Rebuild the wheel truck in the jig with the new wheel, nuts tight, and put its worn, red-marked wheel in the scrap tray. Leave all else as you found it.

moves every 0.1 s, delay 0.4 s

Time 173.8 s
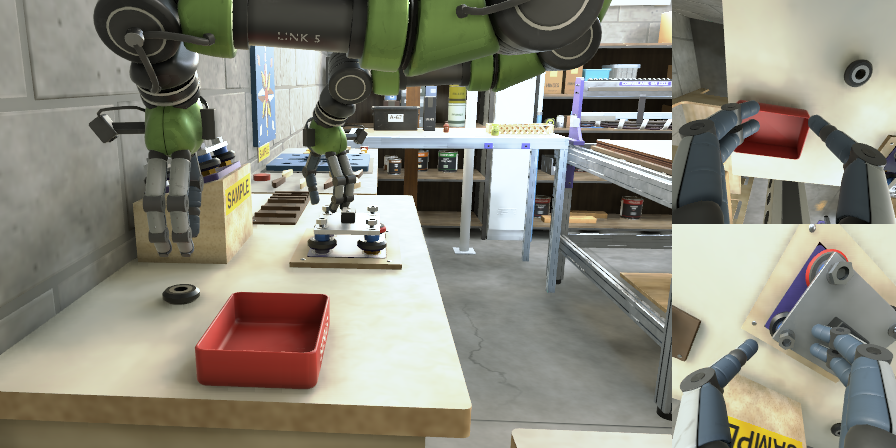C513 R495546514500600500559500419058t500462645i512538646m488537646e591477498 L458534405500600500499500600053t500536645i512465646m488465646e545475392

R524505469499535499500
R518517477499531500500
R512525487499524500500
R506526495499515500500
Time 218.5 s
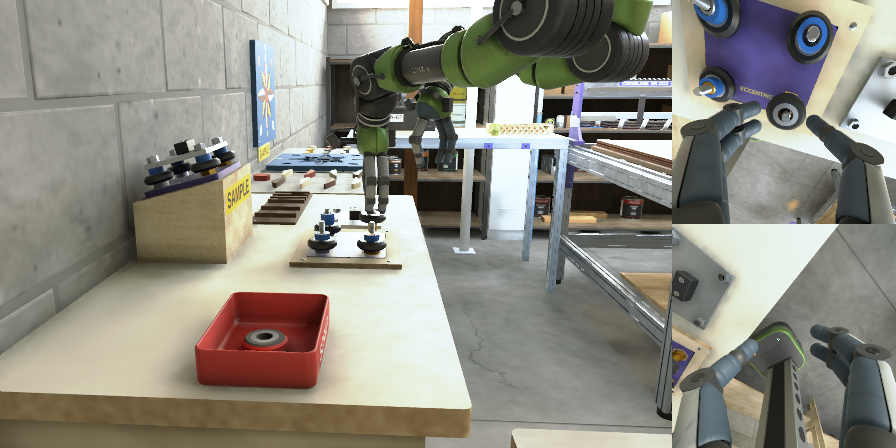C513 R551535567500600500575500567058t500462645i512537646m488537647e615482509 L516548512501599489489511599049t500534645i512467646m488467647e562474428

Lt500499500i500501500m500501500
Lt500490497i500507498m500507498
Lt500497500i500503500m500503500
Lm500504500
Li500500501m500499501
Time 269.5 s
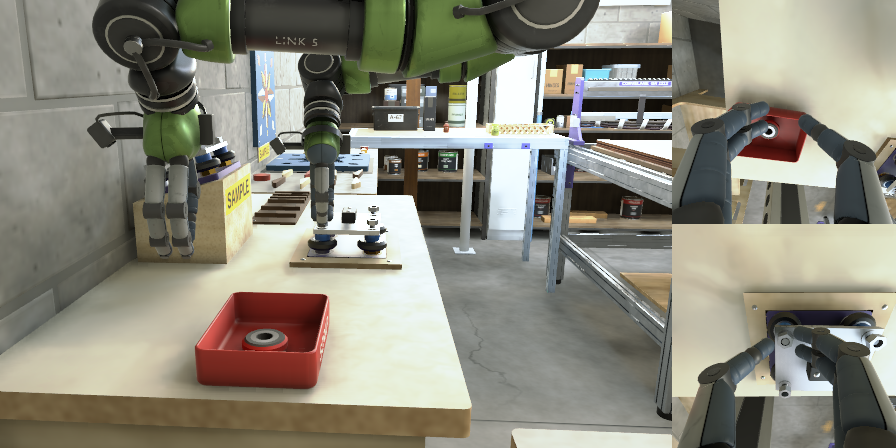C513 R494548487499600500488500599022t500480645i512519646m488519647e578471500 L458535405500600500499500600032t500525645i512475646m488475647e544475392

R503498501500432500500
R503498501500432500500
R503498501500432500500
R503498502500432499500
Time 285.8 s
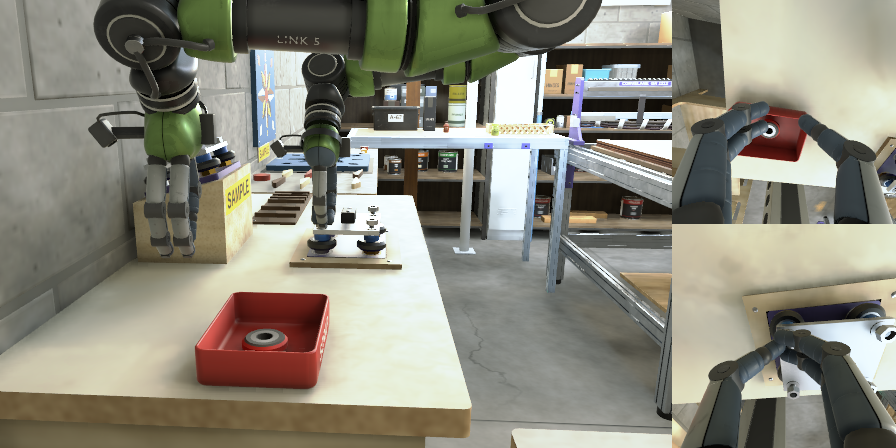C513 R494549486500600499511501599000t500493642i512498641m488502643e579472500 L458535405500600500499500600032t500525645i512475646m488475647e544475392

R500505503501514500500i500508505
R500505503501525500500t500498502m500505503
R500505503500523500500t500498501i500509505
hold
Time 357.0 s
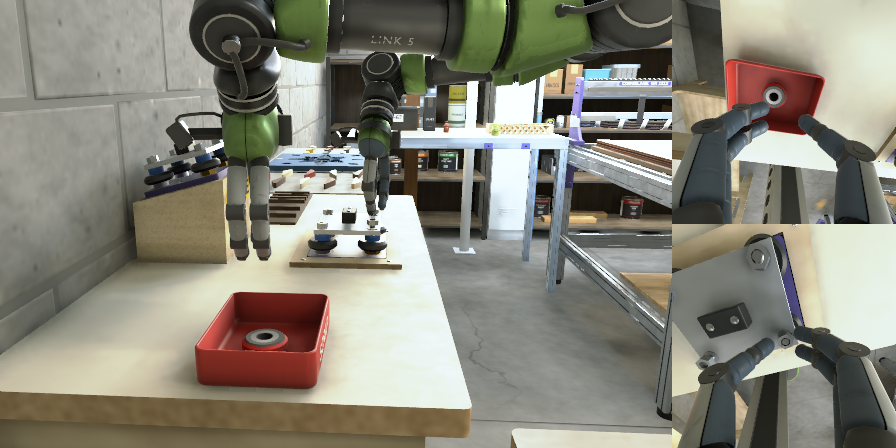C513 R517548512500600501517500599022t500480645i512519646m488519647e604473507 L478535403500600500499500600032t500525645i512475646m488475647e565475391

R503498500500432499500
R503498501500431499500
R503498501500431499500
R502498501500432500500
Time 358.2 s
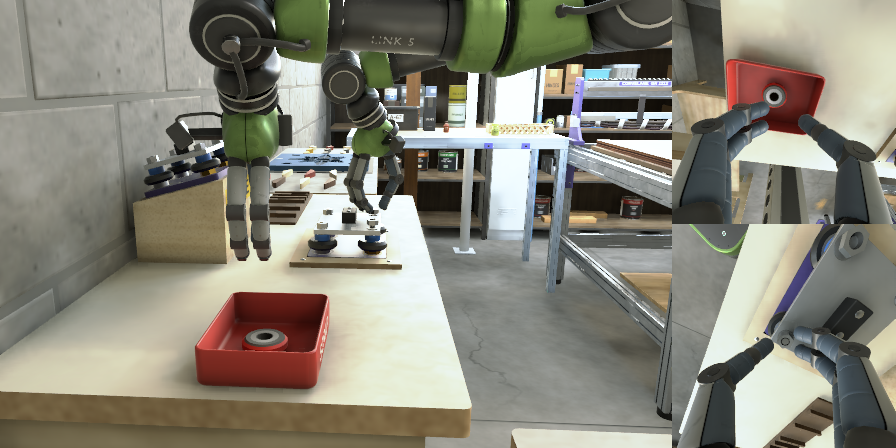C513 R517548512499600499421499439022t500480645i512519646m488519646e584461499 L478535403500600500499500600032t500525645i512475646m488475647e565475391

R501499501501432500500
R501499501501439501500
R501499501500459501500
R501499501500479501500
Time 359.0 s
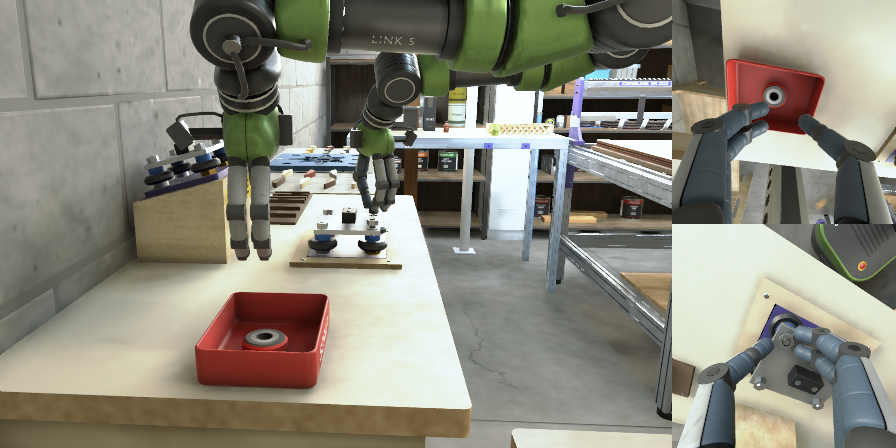C513 R517548513500600500550500414022t500480645i512519646m488519646e610477497 L479535403500600500499500600032t500525645i512475646m488475647e565475391

R501505500500496500500t500504500i500496500m500495500
hold
R502503500t500504500i500496500m500495500
R502501500500501500500t500504500i500496500m500495500
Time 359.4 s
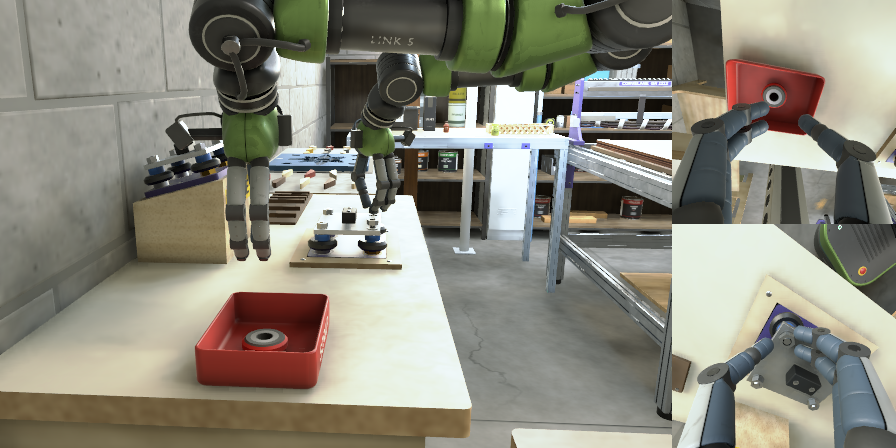C513 R516548513500600500553500415022t500480645i512519646m488519646e611477497 L478535403500600500499500600032t500525645i512475646m488475647e565475391

R502500500500506500500t500504500i500496500m500500499
R502500501500525500500t500504500i500496500m500501500
R502499501499545500500t500502499i500498499m500497499
R502499501500561500500t500506497i500496498m500492498
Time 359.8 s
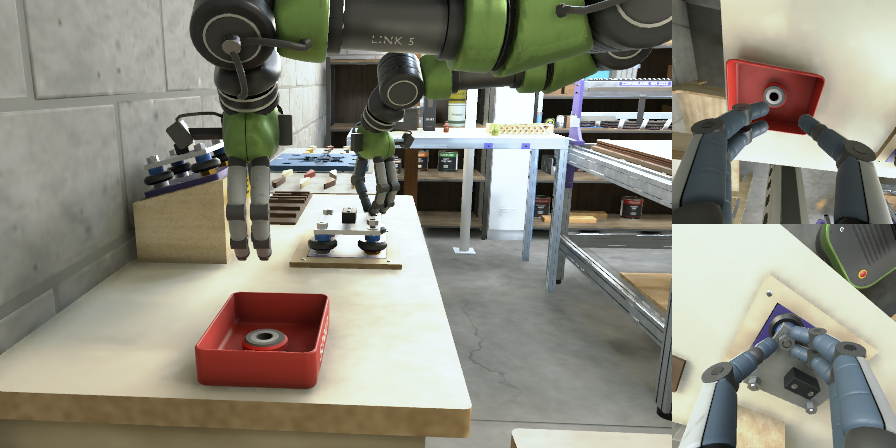C513 R516549513500600500556500417014t500484645i512515646m488514647e611477497 L478535403500600500499500600032t500525645i512475646m488475647e565475391

R502499500500567500500t500509495i500494497m500489496
R502499500501569500500t500510495i500493497m500490496
R502498500501569500500t500509496i500494498m500492497
R503498500500569499500t500510496i500493498m500492497
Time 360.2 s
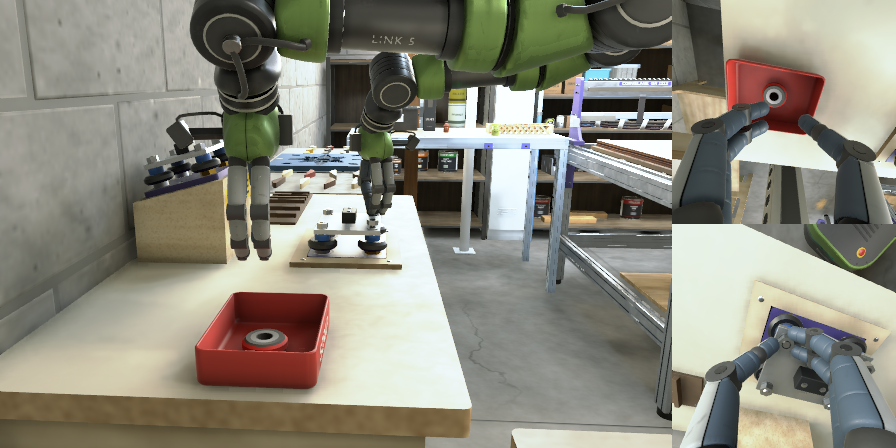C513 R517549513500600499527499404010t500486645i512513646m488514646e608476496 L478535403500600500499500600032t500525645i512475646m488475647e565475391

R503498500500569499500t500512495i500492497m500491496
R502498500499569499500m500490496
R502498500500569499500t500508497i500496498m500493498
R502498499500569500500t500509496i500495497m500492497
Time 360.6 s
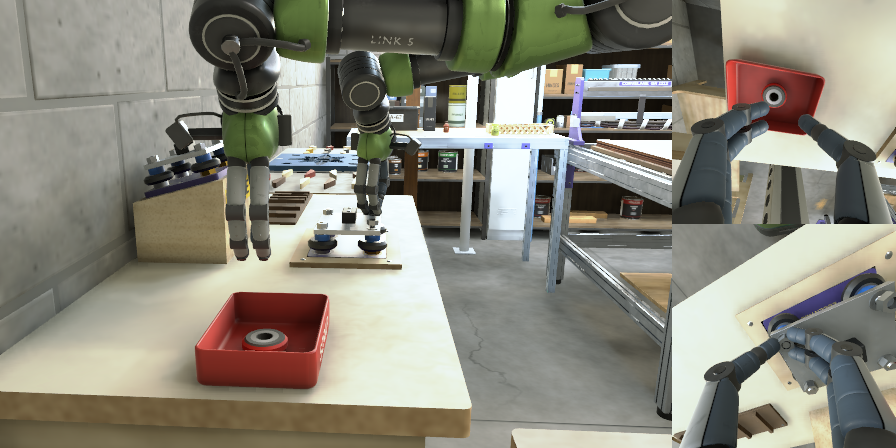C513 R517550512499600500449499414007t500487644i512512645m488511646e593468497 L478535403500600500499500600032t500525645i512475646m488475647e565475391

R502498499500569500500t500511495i500493497m500491497
R502498499499569500500t500513494i500492497m500490496
R501498500499569500500t500510496i500494498m500492497
R501498500499569500500t500508497i500495499m500493498
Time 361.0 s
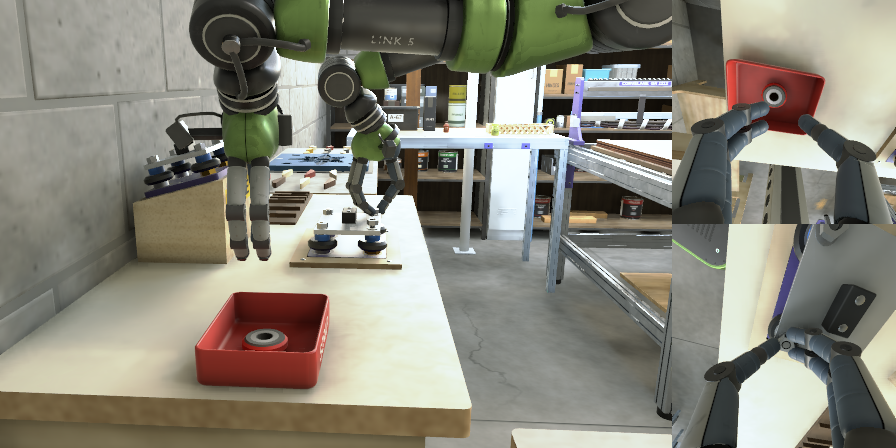C513 R517550512500600500403500477007t500487644i512511645m488511646e580458501 L478535403500600500499500600032t500525645i512475646m488475647e565475391

R501498500499570500500t500510496i500494498m500492497
R501498500499570501500t500512495i500493497m500490496
R500498500500570501500i500492497
R500498500500569501500t500513494i500491496m500489495
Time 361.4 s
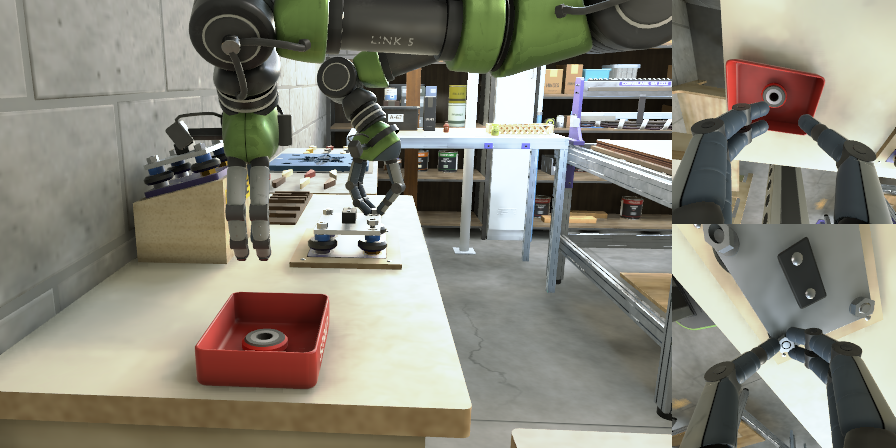C513 R517550512500600500416500554007t500487644i512511645m488511646e579457507 L478535403500600500499500600032t500525645i512475646m488475647e565475391

R500498500500569501500m500489496
R500498501499569501500
R500498501500570501500
R500498501500570501500
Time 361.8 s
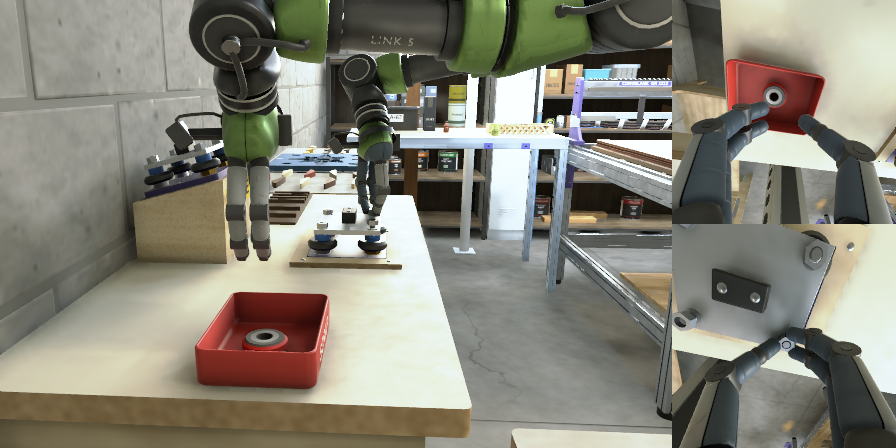C513 R517550511500600501481499598006t500488644i512511645m488511646e592467509 L478535403500600500499500600032t500525645i512475646m488475647e565475391

R501498501501569501500
R501498502501566502500
R501498502501563502500
R500498501501547503500
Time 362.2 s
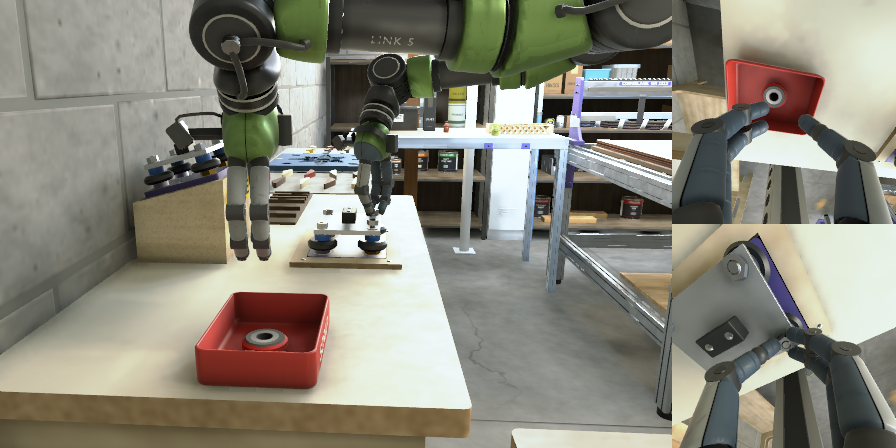C513 R516550511502600500558499581006t500488644i512511645m488511646e607475506 L478535403500600500499500600032t500525645i512475646m488475647e565475391

R500498501501527502500
R500498501501511502500
hold
R501498500t500510496i500494498m500492497
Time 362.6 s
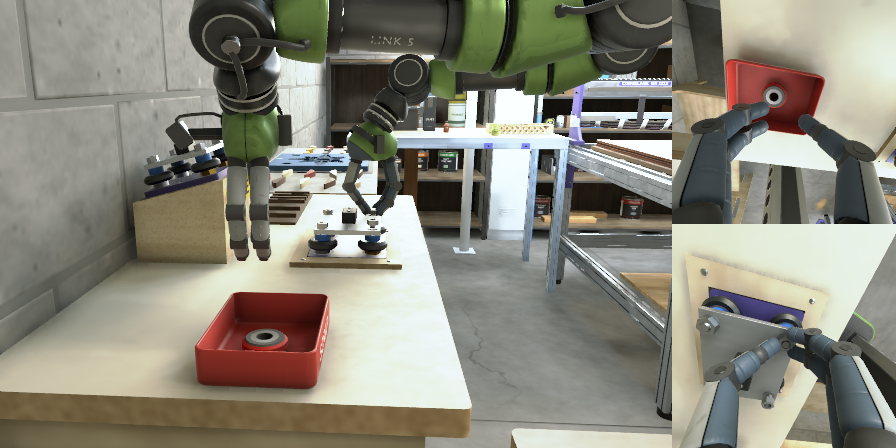C513 R516550512501600499598499519006t500487644i512511645m488510646e617479502 L478535403500600500499500600032t500525645i512475646m488475647e565475391

Rt500509497i500495499m500493498
hold
R501498500i500494498
Ri500493497m500492497
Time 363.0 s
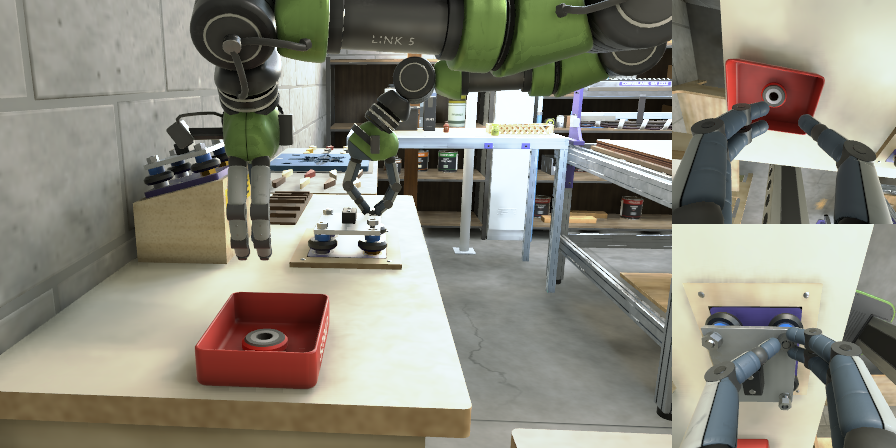C513 R516550512500600499600500503006t500487644i512511645m488511646e619479500 L478535403500600500499500600032t500525645i512475646m488475647e565475391

R501498500
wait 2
R501498500500499500500t500506498i500495498m500495498
Rt500502500i500499500m500499500
R501497500500498500500t500499500i500501500m500501500
R501496500500494500500t500498500i500503500m500502500
R502495500500478500500t500497499i500504499m500503499
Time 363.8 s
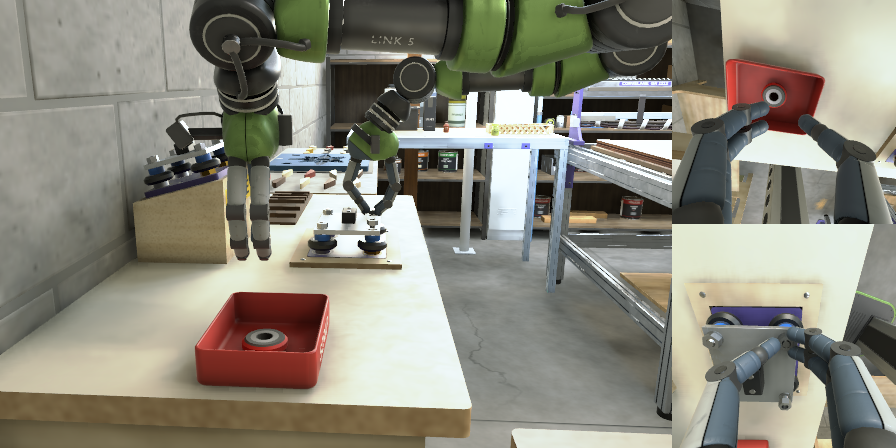C513 R516550512499600500600501503007t500487645i512512646m488511646e619479500 L478535403500600500499500600032t500525645i512475646m488475647e565475391

R502494499500460500500t500495500i500505500m500506500
R502495499500445500500m500506500
R501497499500437500500
R501499499500433501500i500502500
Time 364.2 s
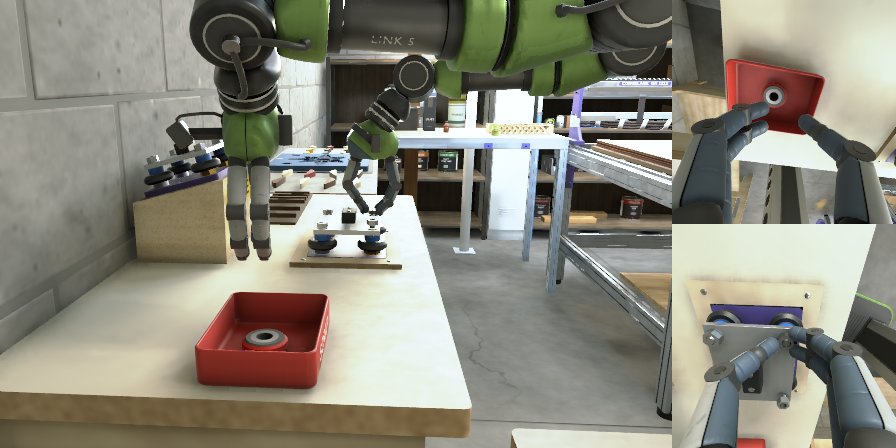C513 R516549512500600500600500508011t500485645i512514647m488513647e619479500 L478535403500600500499500600032t500525645i512475646m488475647e565475391

R501499500500432501500t500499500
R502499500499432501500
R502498500499432500500
R503498499499431500500
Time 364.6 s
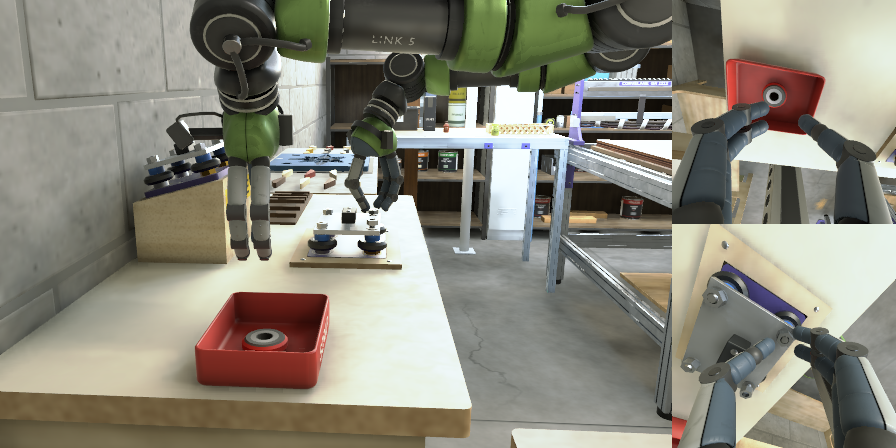C513 R517548511501600500577499564020t500481645i512518647m488519647e614478503 L478535403500600500499500600032t500525645i512475646m488475647e565475391

R503498500500431500500
R503499500500431499500
R503499500500432499500
R503498500500432499500
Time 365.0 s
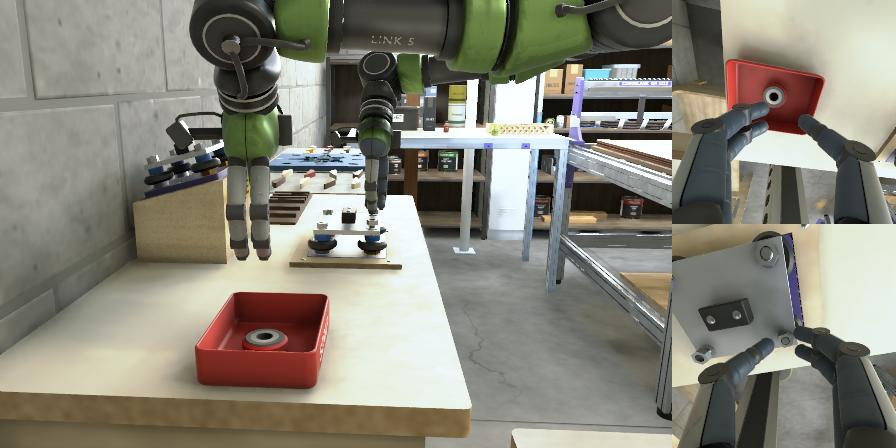C513 R517548511499600500508500600021t500480645i512519646m488519647e602472507 L478535403500600500499500600032t500525645i512475646m488475647e565475391

R503498500500432500500
R502498501500432500500
R502498501500432500500
R502498501501432499500
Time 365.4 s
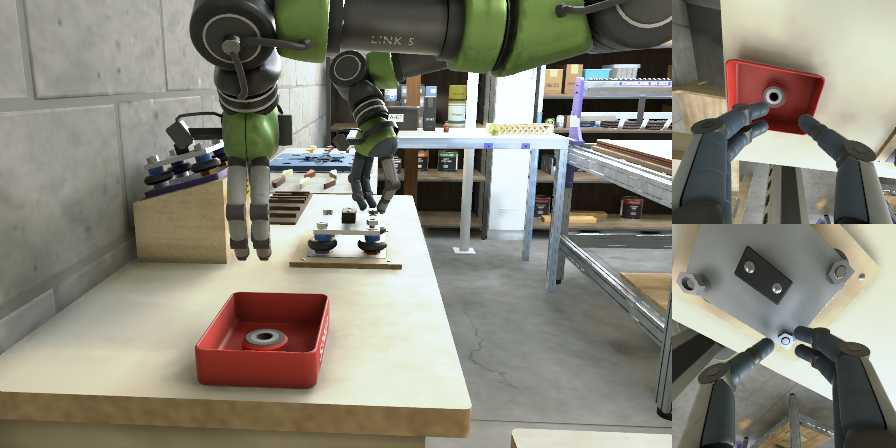C513 R517548512499600500433499575022t500480645i512519646m488519647e587463509 L478535403500600500499500600032t500525645i512475646m488475647e565475391

R503499502501432499500
R502499502501432500500
R501499502500431500500
R501499501501431500500
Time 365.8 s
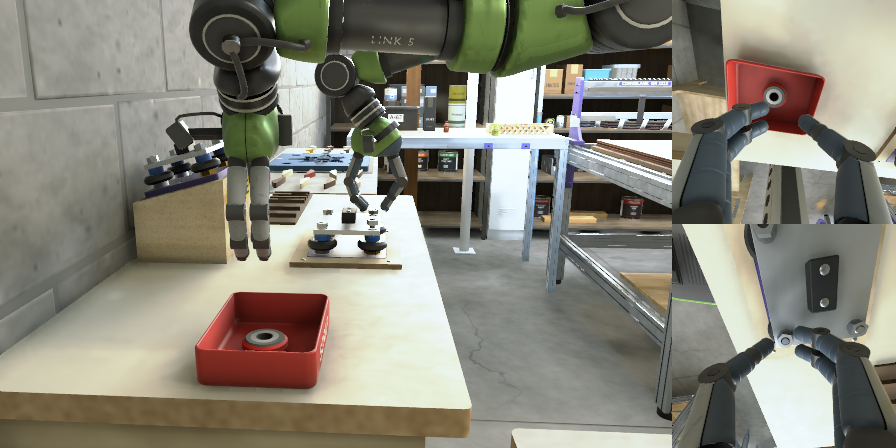C513 R517548512499600499400499505022t500480645i512519646m488519647e579457505 L478535403500600500499500600032t500525645i512475646m488475647e565475391

R501499502501431500500
R501499501501432500500
R501499501501432500500
R501499501501432501500
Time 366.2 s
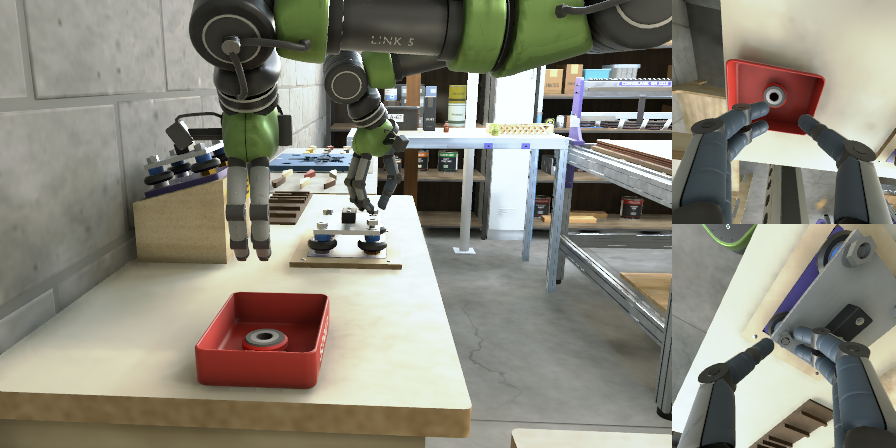C513 R517548512499600499427499431022t500480645i512519646m488519647e585462499 L478535403500600500499500600032t500525645i512475646m488475647e565475391

R501499501501432501500
R501499501501448501500
R501499501501470501500
hold
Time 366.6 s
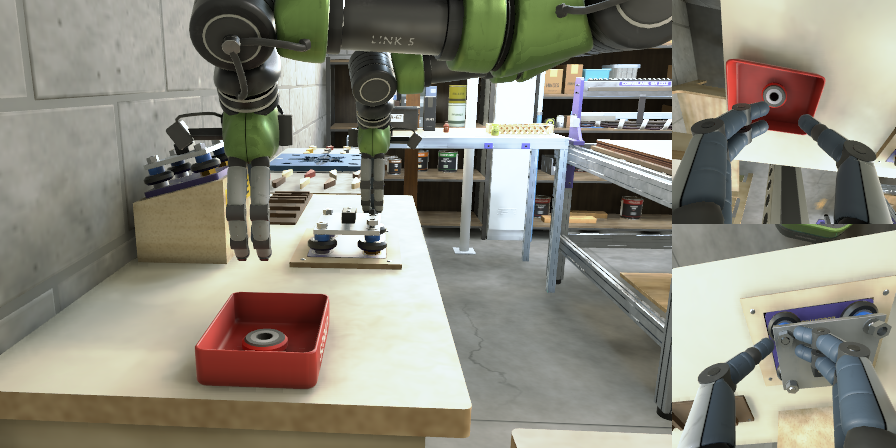C513 R517548512500600499499499400022t500480645i512519646m488519647e599472496 L478535403500600500499500600032t500525645i512475646m488475647e565475391

hold
hold
R501499500499500500500
hold
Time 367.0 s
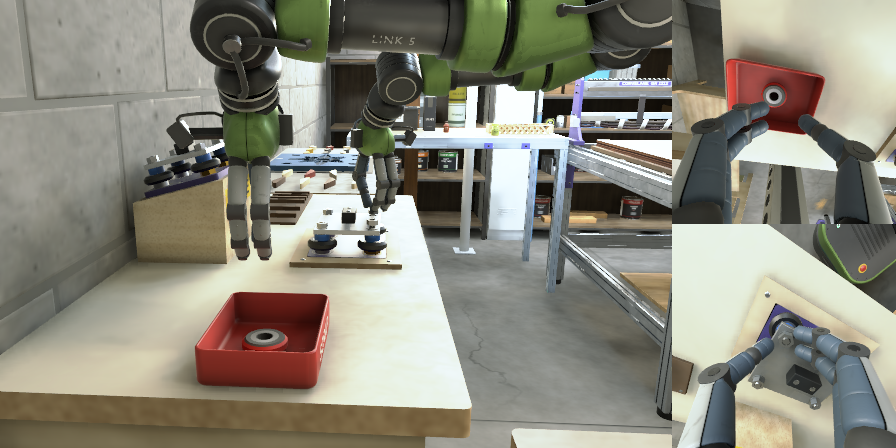C513 R516548513500600500552500414022t500480645i512519646m488519647e611477497 L479535403500600500499500600032t500525645i512475646m488475647e565475391

hold
hold
hold
hold
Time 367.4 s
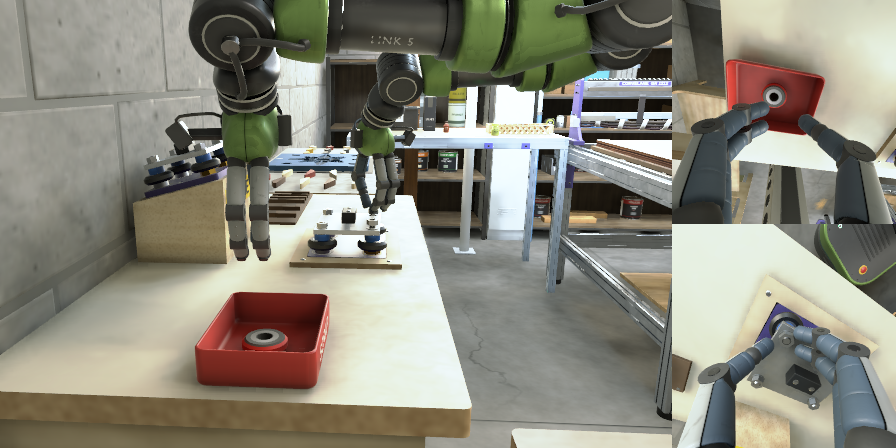C513 R516548513500600500552500415022t500480645i512519646m488519647e611477497 L478535403500600500499500600032t500525645i512475646m488475647e565475391

R501501500
hold
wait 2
R502502501500496500500t500501500i500499500m500498500
R502504501500492500500t500504500i500496500m500495500
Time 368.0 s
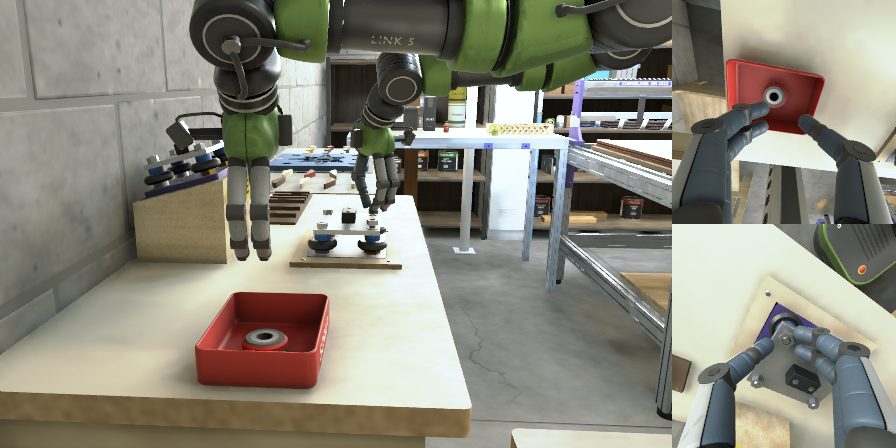C513 R516548513500600500552500415022t500480645i512519646m488519647e611477497 L478535403500600500499500600032t500525645i512475646m488475647e565475391

R502505501m500495500
Rt500504500i500496500m500495500
Rt500504500i500495500m500495500
Rt500504500m500500499
R501499501500502500500t500501500i500499500m500497499
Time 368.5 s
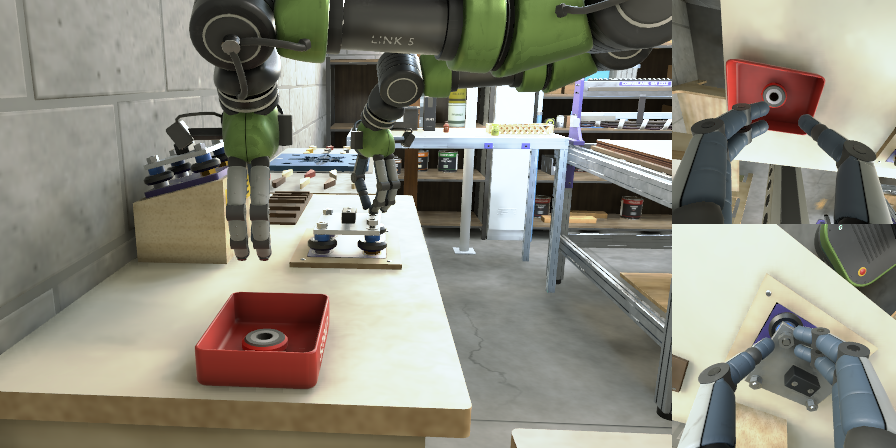C513 R516549513500600500556500417019t500481645i512518646m488518647e612477497 L478535403500600500499500600032t500525645i512475646m488475647e565475391

R501499501500506500500t500509496i500493497m500490496
R502499501500524500500t500517491i500488494m500484493
R502499501500544500500t500518490i500486493m500483493
R503499500500560500500t500518491i500487495m500483493
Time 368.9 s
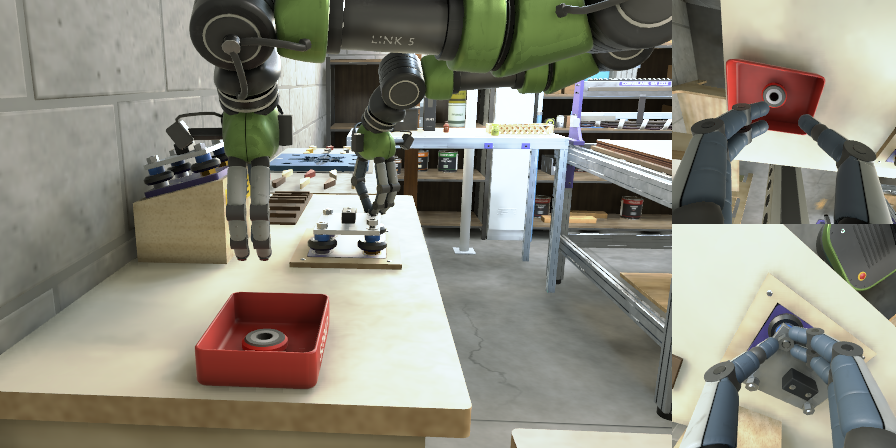C513 R516549513500600500558500419011t500486645i512513647m488514647e612477497 L478535403500600500499500600032t500525645i512475646m488475647e565475391

R503499500500566500500m500483493
R503499500501567500500i500487494m500482492
R503501500500567499500t500513494m500484493
R502501500500567499500t500514493i500487494
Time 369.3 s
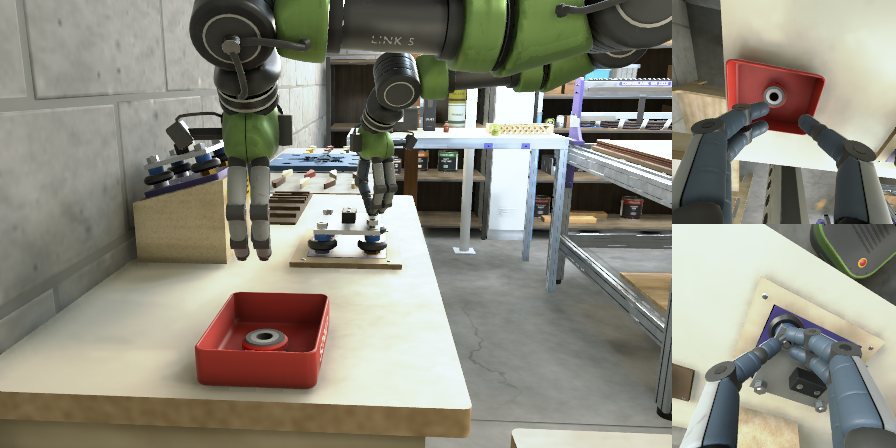C513 R517549513500600499538499408005t500489643i512510645m488512646e608476497 L478535403500600500499500600032t500525645i512475646m488475647e565475391

R502502500499567499500m500483492
R502502500500567499500t500515492i500486493
R503503500499567500500t500516492i500485493m500482492
R502504500499567500500t500517491m500482491
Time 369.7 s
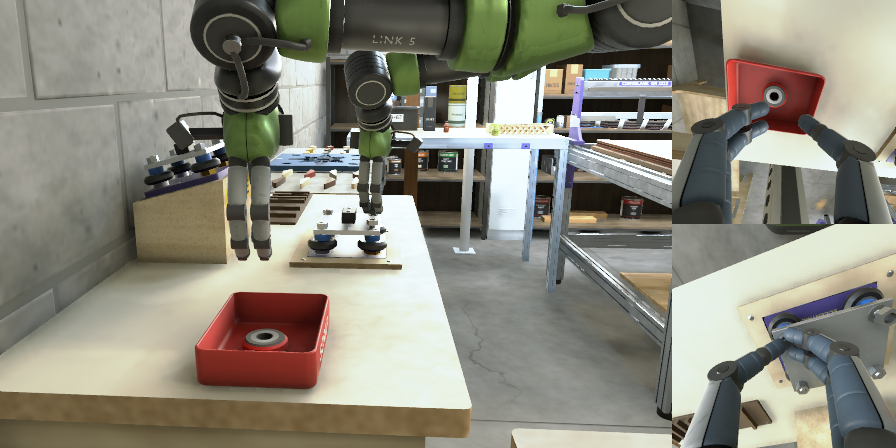C513 R517549513499600500463500407000t500493641i512509645m488510646e594469496 L479535403500600500499500600032t500525645i512475646m488475647e565475391

R502505500499568500500
R502505500499568500500
R502505500499568500500
R502505500499565500500
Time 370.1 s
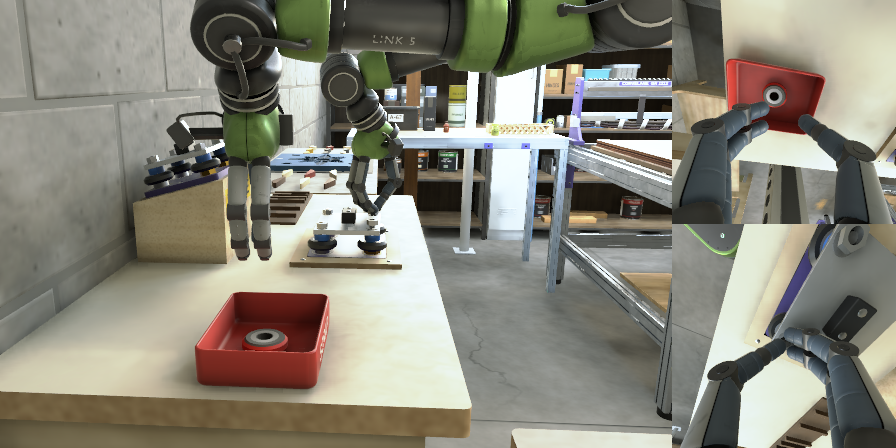C513 R517549512500600501408500460000t500493641i512509645m488510646e580458500 L479535403500600500499500600032t500525645i512475646m488475647e565475391

R502505500499562501500
R502505500499553501500
R502505500499544501500
R502505500499538501500i500485492
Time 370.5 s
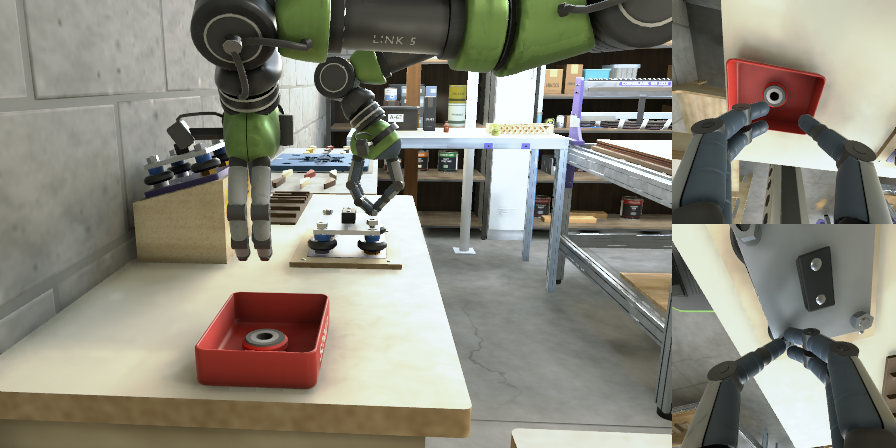C513 R517549512500600501407500537000t500493641i512509645m488510646e577454506 L479535403500600501499499600032t500525645i512475646m488475647e565474391

R502505500500535501500
R502505500500534501500
R502505500500534501500
R502505501499534501500
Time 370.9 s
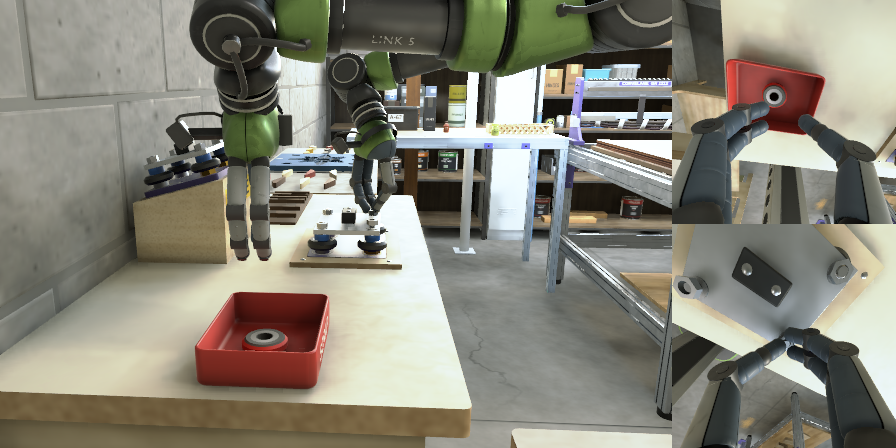C513 R517549511500600500447500585000t500493641i512509645m488510646e586462509 L478535403500600500499500600032t500525645i512475646m488475647e565475391

R501505501500534501500
R501505501500535500500
R501505501500535500500
R501505501500535501500
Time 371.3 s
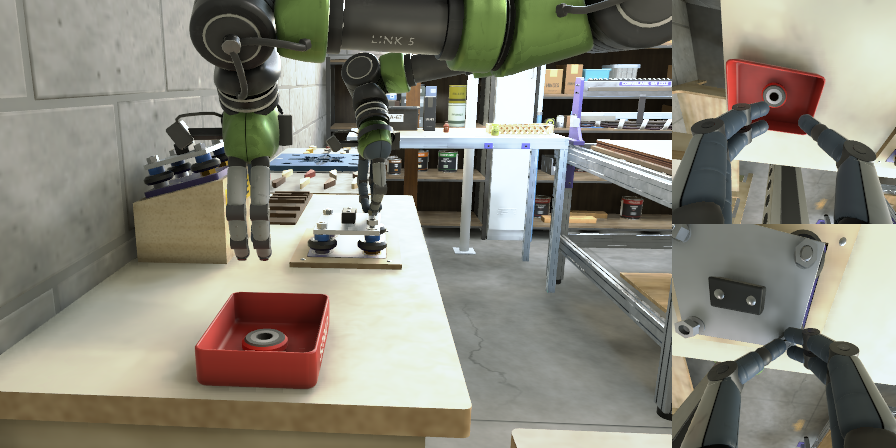C513 R517549511500600500485500599000t500493641i512509645m488510646e594468509 L478535403500600500499500600032t500525645i512475646m488475647e565475391

R502505501500533501500
R502505501500524501500
hold
Rt500518490i500485492m500479490
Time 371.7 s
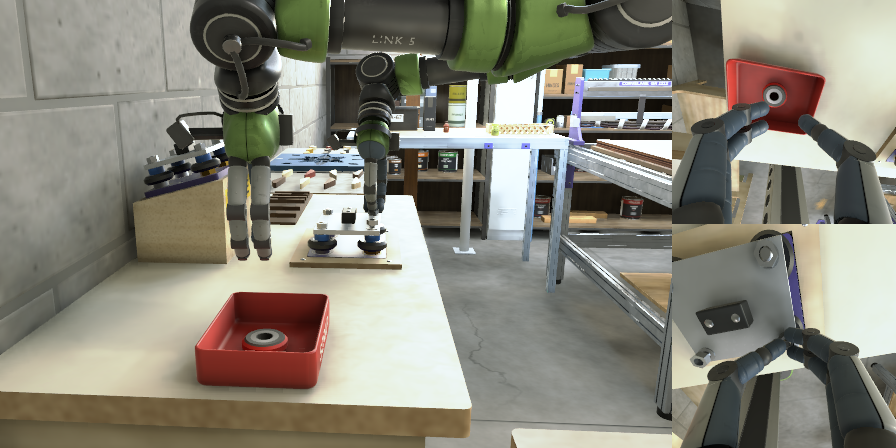C513 R516549511501600500524500597000t500493641i512509645m488510646e601472508 L479535403500600500499500600032t500525645i512475646m488475647e565475391

hold
hold
Rt500516492i500488494m500481491
R503505500501500500500t500504498i500498498m500492496
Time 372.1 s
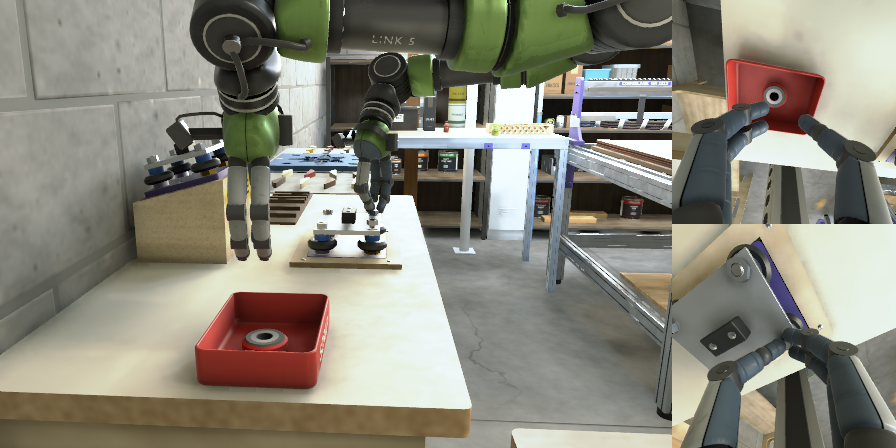C513 R516549511500600499551501586000t500493641i512507644m488512646e607475506 L478535403500600500499500600032t500525645i512475646m488475647e565475391

Rt500489503i500510502m500505500
R503504501t500484504i500514502m500510500
R503497500t500482505i500517503m500510501
R503489500500497500500t500483505i500515503m500508501
R500482498500481501500t500492502i500506501m500504501
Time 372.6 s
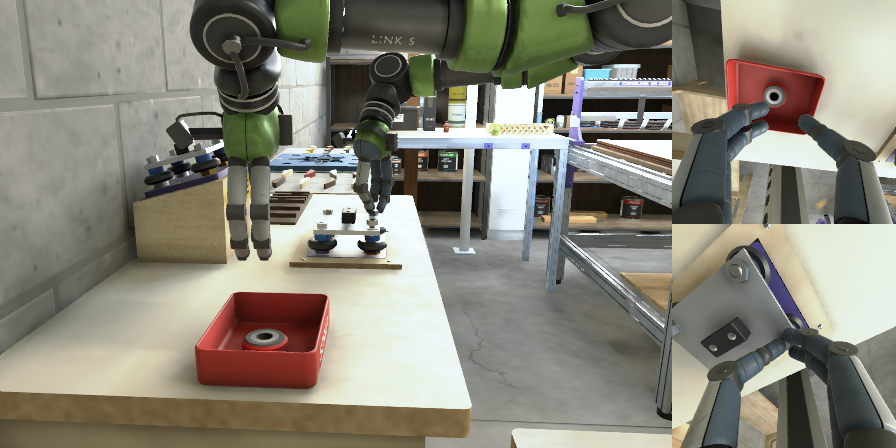C513 R516549511500600500551500586000t500493641i512507644m488512646e607475506 L478535403500600500499500600032t500525645i512475646m488475647e565475391

R500482496500462501500t500499500i500500501m500501500
R500486493501445503500t500503499i500497500m500499500
R500491491502436505500t500504499
R500494489504433508500
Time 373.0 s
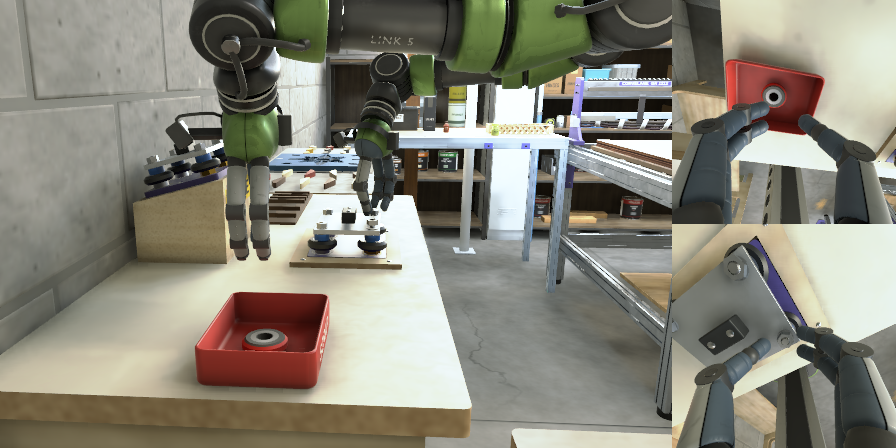C513 R517548512500600500550500587031t500475646i512524647m488522646e608475506 L478535403500600500499500600032t500525645i512475646m488475647e565475391

R501496488505432509500
R501496487507432510500
R501497487509432510500
R501497487512433510500
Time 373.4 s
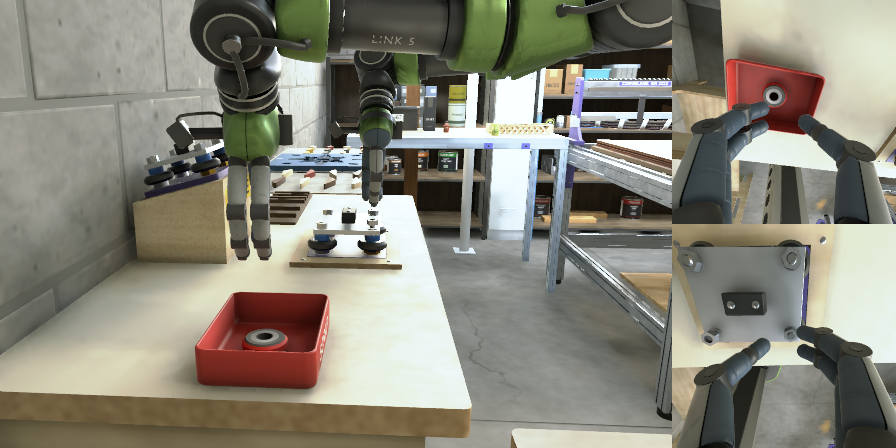C513 R516544509496600501490498599028t500476646i512522647m488522647e601472507 L478535403500600500499500600032t500525645i512475646m488475647e565475391

R501498488514433509500
R501499488514433505500
R500499488514433499500
R499499487514433494500
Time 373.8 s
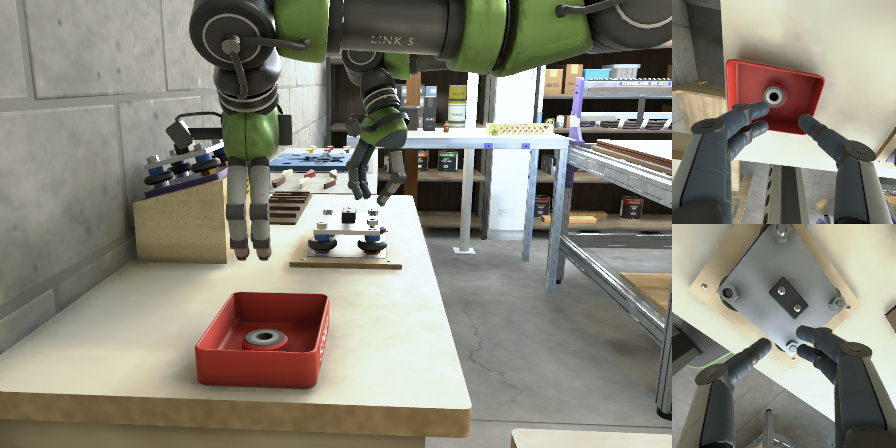C513 R516542505482598502423485562027t500477645i512522647m488521646e597470504 L478535403500600500499500600032t500525645i512475646m488475647e565475391

R499499487513433490500
R499499488512432489500
R499499488510432488500
R500499489508432489500
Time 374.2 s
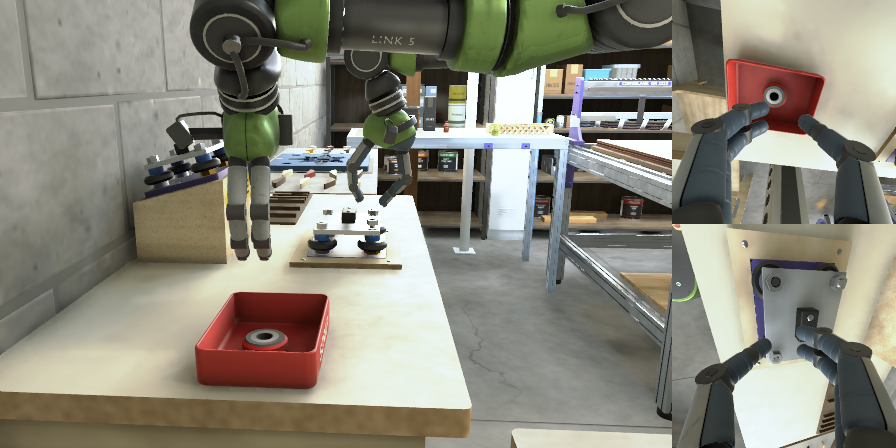C513 R515542501476597500404477487027t500477645i512522647m488521646e598471498 L478535403500600500499500600032t500525645i512475646m488475647e565475391

R500499489506432489500
R501500489504432491500
R500501488503432494500
R500501489501432497500
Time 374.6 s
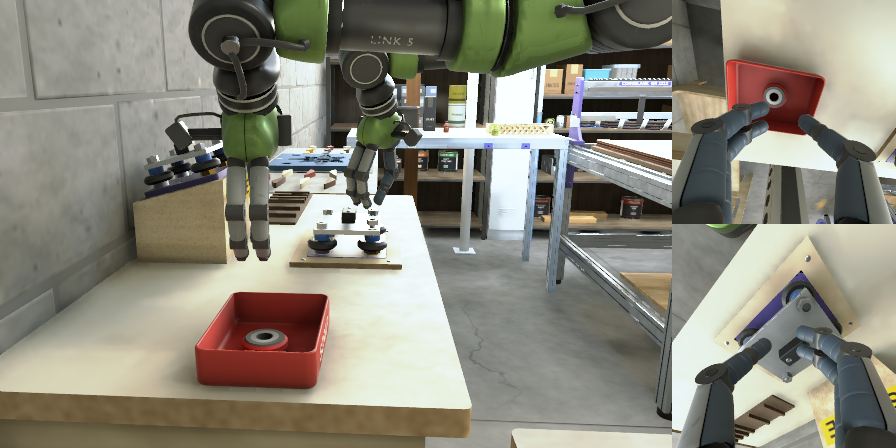C513 R514542496489599499442493419027t500477645i512522647m488521646e595469492 L478535403500600500499500600032t500525645i512475646m488475647e565475391

R501501489501432500500
R501501489500433501500
R501502490500433501500
R500504491500434501500
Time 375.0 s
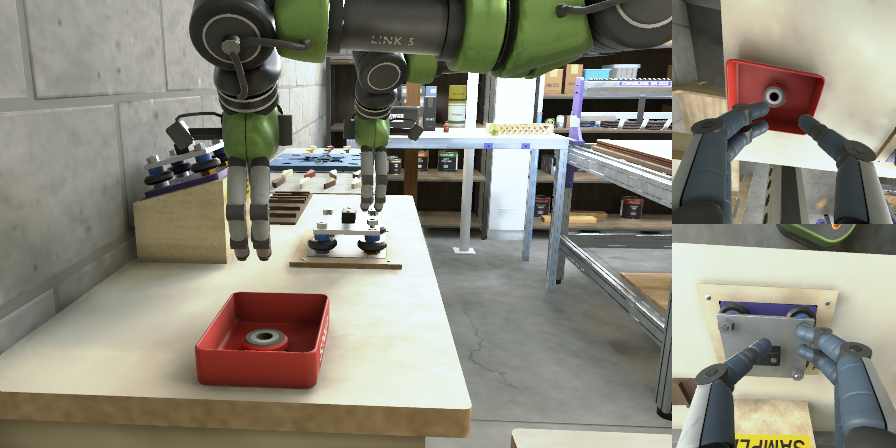C513 R514543492500600500517500401027t500477645i512522647m488521646e600472489 L478535403500600500499500600032t500525645i512475646m488475647e565475391

R500507493500438501500
R500511496500454502500
R500515499499472501500
R501512500
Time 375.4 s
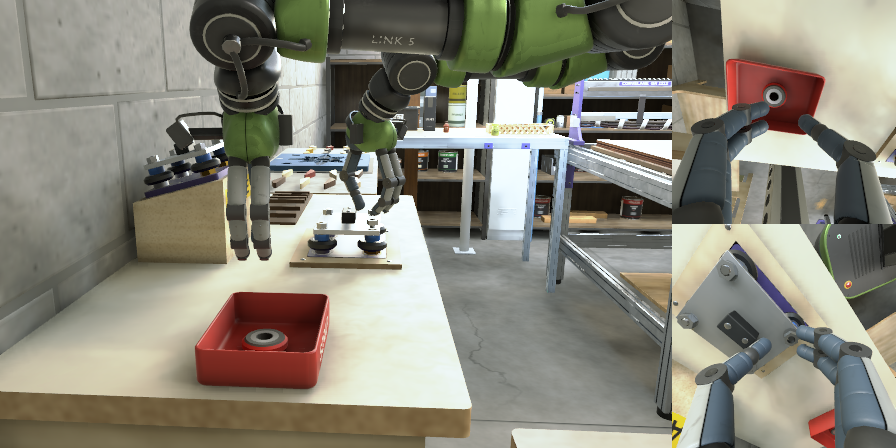C513 R514543488501600500582499443027t500477645i512522647m488521646e612477491 L478535403500600500499500600032t500525645i512475646m488475647e565475391

hold
hold
R502500500
hold
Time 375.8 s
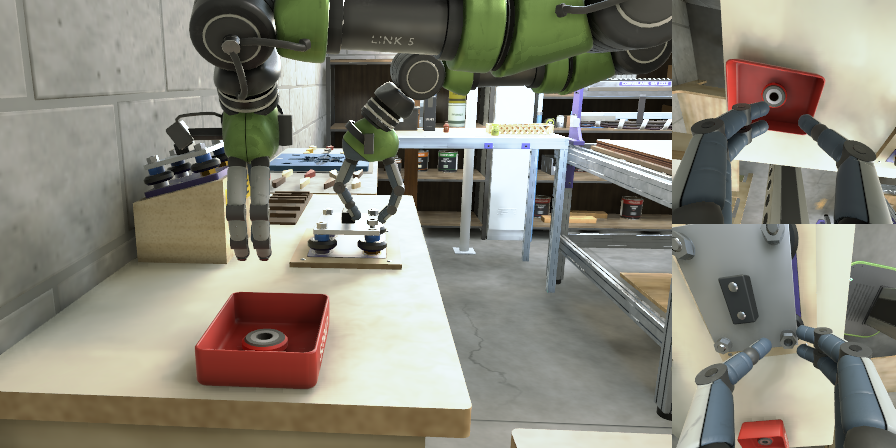C513 R514547487500600500600500490027t500477645i512522647m488521646e617479494 L478535403500600500499500600032t500525645i512475646m488475647e565475391

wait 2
R501501500500498501500t500507500i500494499m500493500
R501502499500496501500t500511500m500489500
R502502499i500494500m500493500
Rt500505500i500495500m500495500
R501500500500500500500t500501500i500495500m500501500
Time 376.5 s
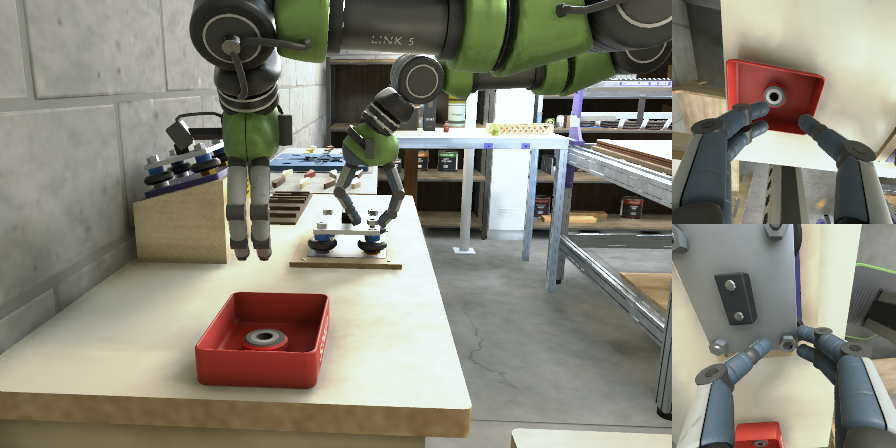C513 R514549487500600500600500492027t500477645i512522647m488521646e616479494 L478535403500600500499500600032t500525645i512475646m488475647e565475391

Rt500502499i500499499m500498499
R501500500500502500500t500508497i500496498m500494498
R501500501500506500500t500512495i500492497m500490496
R502500501500522500500
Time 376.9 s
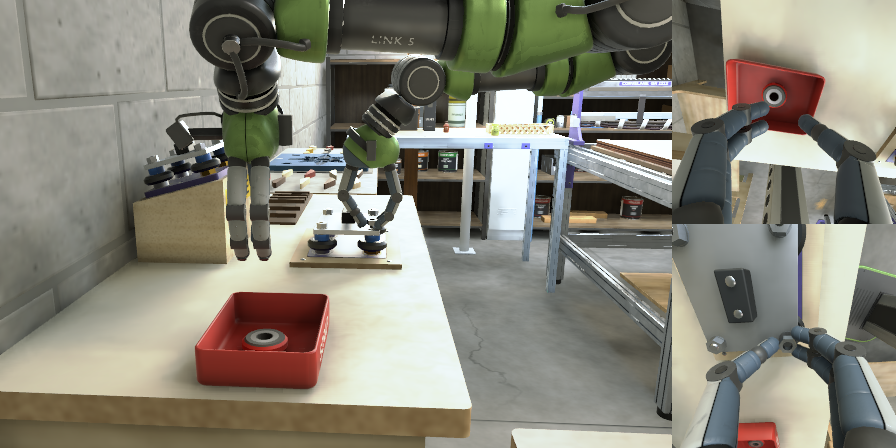C513 R514549486500600500600500495012t500486646i512515647m488515647e617479494 L478535403500600500499500600032t500525645i512475646m488475647e565475391

R502499502500539500500i500491497
R502499502500554500500t500511495m500491497
R502499502500563500500t500512495i500491497m500491497
R503499502501567500500t500514494i500490496m500490497
